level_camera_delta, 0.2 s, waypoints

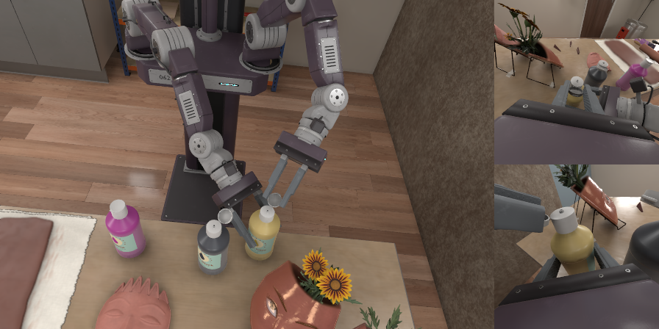R 109 750 416, 58 45 -68, -76 1 -65, 71. L 123 644 448, -43 55 -71, -85 0 52, 31. Camera 836, 7 76 64, 100 -9 0

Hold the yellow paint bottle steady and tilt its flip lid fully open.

R500498500499500500490 L499505500501500500523
